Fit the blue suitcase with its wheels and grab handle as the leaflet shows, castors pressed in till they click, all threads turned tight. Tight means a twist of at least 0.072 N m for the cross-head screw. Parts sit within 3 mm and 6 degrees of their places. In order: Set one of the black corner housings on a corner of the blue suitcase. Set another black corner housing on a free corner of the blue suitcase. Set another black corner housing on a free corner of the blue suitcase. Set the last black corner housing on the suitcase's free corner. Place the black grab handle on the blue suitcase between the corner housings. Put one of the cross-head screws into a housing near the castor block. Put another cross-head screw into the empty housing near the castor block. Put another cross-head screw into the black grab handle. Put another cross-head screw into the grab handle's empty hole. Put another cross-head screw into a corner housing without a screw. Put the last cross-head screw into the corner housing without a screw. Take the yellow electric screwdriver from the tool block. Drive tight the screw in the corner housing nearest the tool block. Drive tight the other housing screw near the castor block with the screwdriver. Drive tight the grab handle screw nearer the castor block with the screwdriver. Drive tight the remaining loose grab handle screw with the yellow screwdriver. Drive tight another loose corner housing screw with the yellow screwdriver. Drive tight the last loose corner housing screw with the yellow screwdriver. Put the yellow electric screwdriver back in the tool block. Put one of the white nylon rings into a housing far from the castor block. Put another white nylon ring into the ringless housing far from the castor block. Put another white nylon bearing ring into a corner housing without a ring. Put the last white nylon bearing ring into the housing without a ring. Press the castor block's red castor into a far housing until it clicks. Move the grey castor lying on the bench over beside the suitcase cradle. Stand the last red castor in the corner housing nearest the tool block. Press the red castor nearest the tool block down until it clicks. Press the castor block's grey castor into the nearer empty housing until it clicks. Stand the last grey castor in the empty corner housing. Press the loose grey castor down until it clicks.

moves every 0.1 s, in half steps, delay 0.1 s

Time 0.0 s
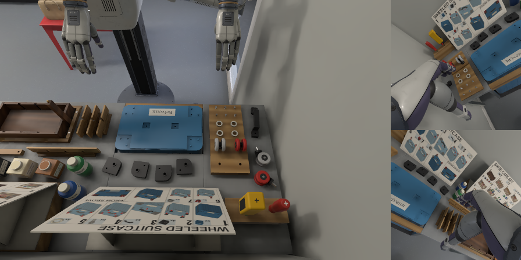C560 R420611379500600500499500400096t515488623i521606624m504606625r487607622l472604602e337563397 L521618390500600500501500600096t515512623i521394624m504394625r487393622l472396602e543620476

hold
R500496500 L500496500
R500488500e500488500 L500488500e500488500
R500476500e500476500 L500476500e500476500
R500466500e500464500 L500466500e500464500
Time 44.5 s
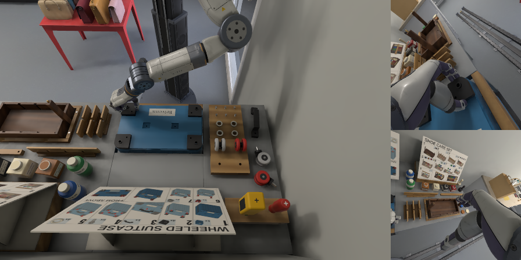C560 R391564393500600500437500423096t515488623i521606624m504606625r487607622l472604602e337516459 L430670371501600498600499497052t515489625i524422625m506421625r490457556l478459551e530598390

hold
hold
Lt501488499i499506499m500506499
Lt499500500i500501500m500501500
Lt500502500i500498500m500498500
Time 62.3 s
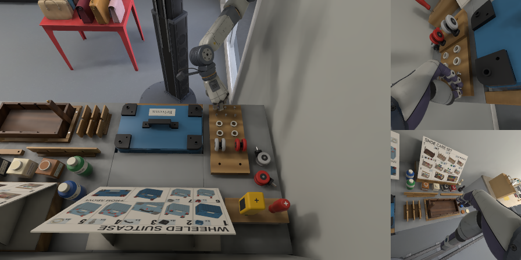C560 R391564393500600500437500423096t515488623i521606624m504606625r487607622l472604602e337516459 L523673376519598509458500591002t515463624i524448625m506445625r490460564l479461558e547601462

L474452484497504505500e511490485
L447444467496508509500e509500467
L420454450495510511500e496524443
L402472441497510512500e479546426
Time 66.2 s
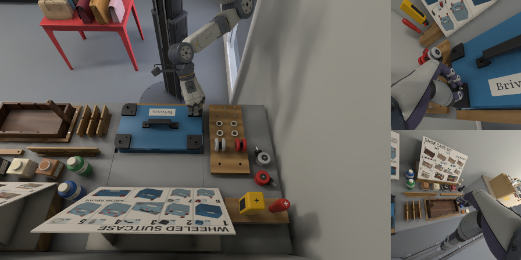C560 R391564393500600500437500423096t515488623i521606624m504606625r487607622l472604602e337516459 L496666367508600503467500594012t515468624i524443625m506440625r490460564l479461558e542610450

L499488502l500500502
L517484501502502496500
L552486502503506493500e533460504
L583492501502508490500t500501500e547440513
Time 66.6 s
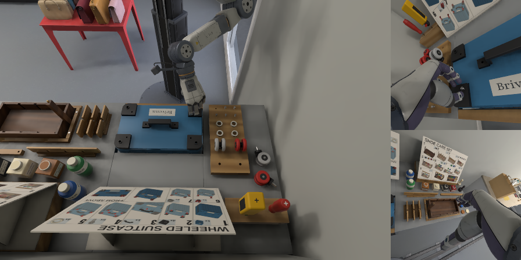C560 R391564393500600500437500423096t515488623i521606624m504606625r487607622l472604602e337516459 L497665367508600503467500594017t515469624i524437625m506437625r490460566l479461559e543609450

L602496503503508488500i499500500
L596508502503508488500
L574520501502508490500
L544524500502504492500
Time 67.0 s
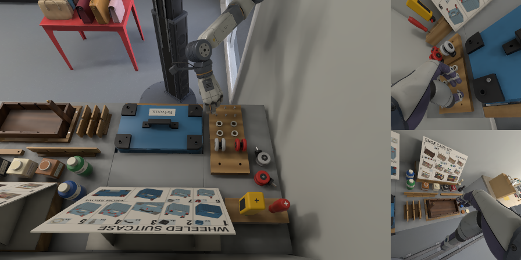C560 R391564393500600500437500423096t515488623i521606624m504606625r487607622l472604602e337516459 L516664367517598505473500596018t515470624i524437625m506437625r490460566l479461560e552597453

L522516501
L506506501
hold
hold
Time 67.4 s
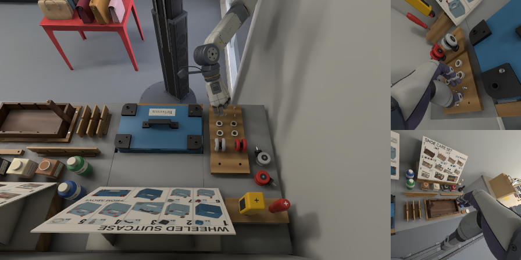C560 R391564393500600500437500423096t515488623i521606624m504606625r487607622l472604602e337516459 L523667367520598505475500597018t515470624i523437625m506437625r490460566l479461560e552595454

L500500500
hold
L498502499500502500500
L499512497
L500524496
L498530495e495510491
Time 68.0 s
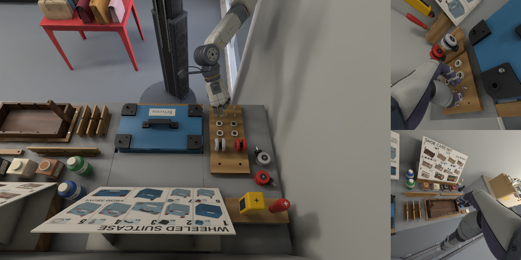C560 R391564393500600500437500423096t515488623i521606624m504606625r487607622l472604602e337516459 L523668367520598505476500597018t515470624i523437625m506437625r490460566l479461560e552595454

L499528497e495508491
L500518500e497506497
Le497504501
hold
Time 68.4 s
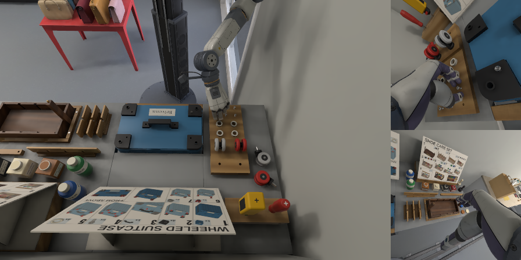C560 R391564393500600500437500423096t515488623i521606624m504606625r487607622l472604602e337516459 L523673366520598505476500597018t515470624i523437625m506437625r490460566l479461560e551597453

Li501499500
hold
Lt500495500i500505500m500505500
Li500504500
Li500505500m500505500
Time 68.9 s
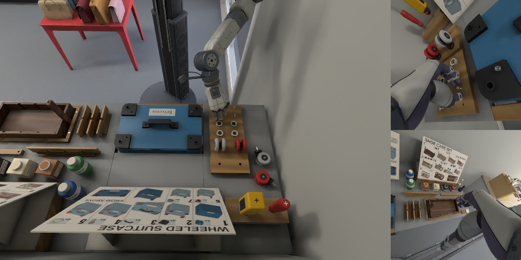C560 R391564393500600500437500423096t515488623i521606624m504606625r487607622l472604602e337516459 L522673366520598505475500597015t515468624i524438626m506439626r490460566l479461560e551597453

Lt500496500i500506500m500506500
Lt500496500m500505500
Lt500496500i500506500m500506500
L500502500t500496500i500506500m500505500
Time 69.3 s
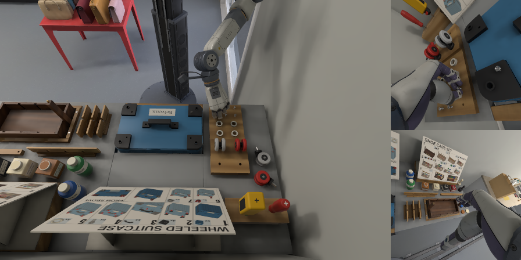C560 R391564393500600500437500423096t515488623i521606624m504606625r487607622l472604602e337516459 L522673366520598505475500597004t515463624i524444626m506445626r490460566l479461560e551597453

Lt500498499i500502499m500502499
Li500500499r500500499l500500499
Lr500500498l500500498
hold
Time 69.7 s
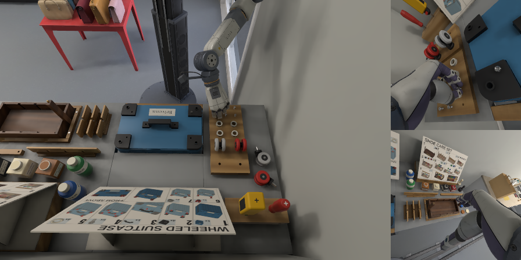C560 R391564393500600500437500423096t515488623i521606624m504606625r487607622l472604602e337516459 L522673366520598505476500597002t515463624i524446625m507446626r490460565l479461559e551597453

hold
L500488500
L495474496502502501500
L470460475500504504500
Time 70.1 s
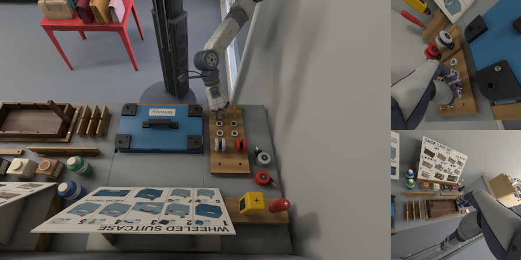C560 R391564393500600500437500423096t515488623i521606624m504606625r487607622l472604602e337516459 L522672367520598505475500597002t515463624i524445625m507446625r490460564l479461558e551597453

L441458455498506508500
L413464436497508512500e489528429
L403476429498508514500e479534416
L412482433497508512500e474532422
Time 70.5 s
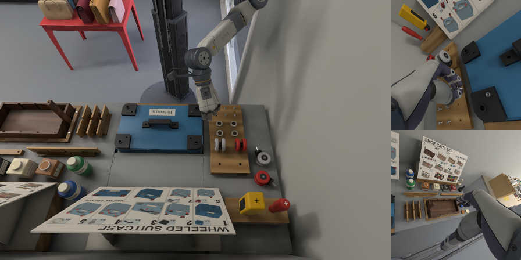C560 R391564393500600500437500423096t515488623i521606624m504606625r487607622l472604602e337516459 L509664357514599503480500598002t515463624i524445625m507446625r490460564l479461558e551599444

L433486449498506508500e476524438
L462492472
L486496491
L497500501499500502500
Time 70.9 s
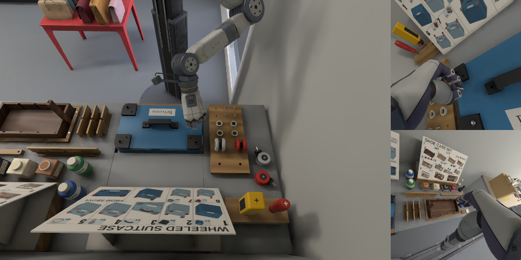C560 R391564393500600500437500423096t515488623i521606624m504606625r487607622l472604602e337516459 L497662348509600502483500599002t515463624i524445625m507446625r490460564l479461558e546604431

hold
hold
L500502480
L500504462
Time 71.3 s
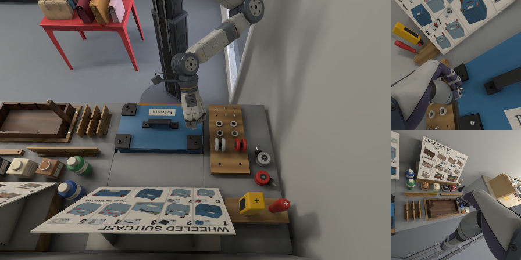C560 R391564393500600500437500423096t515488623i521606624m504606625r487607622l472604602e337516459 L497662348509600502483500599002t515463624i524445625m507446625r490460564l479461558e546604431

L500504458500502500500
L499504464
L499504473
L498504479
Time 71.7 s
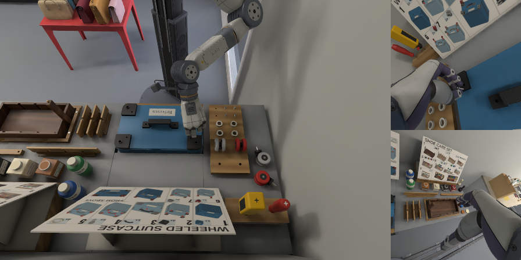C560 R391564393500600500437500423096t515488623i521606624m504606625r487607622l472604602e337516459 L496663339509600502484500599002t515463624i524445625m507446625r490460564l479461558e545605426

L500504487
L500504491
L500506496
L501506498
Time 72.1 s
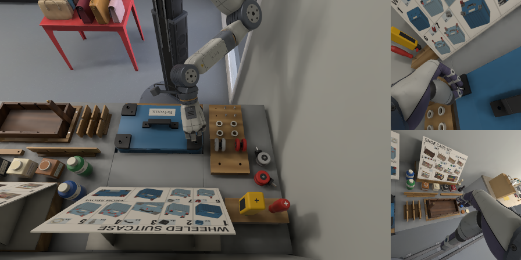C560 R391564393500600500437500423096t515488623i521606624m504606625r487607622l472604602e337516459 L496664337509600502484500599002t515463624i524445625m507446625r490460564l479461558e543606423

L500504500
hold
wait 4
L500502500
L500506500
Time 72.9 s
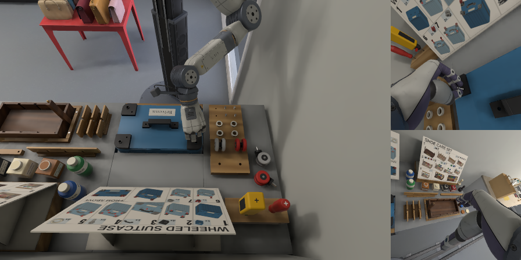C560 R391564393500600500437500423096t515488623i521606624m504606625r487607622l472604602e337516459 L496664337509600501484500599002t515463624i524445625m507446625r490460564l479461558e543606423

L500508500
L499506502
L499504502
L500502500
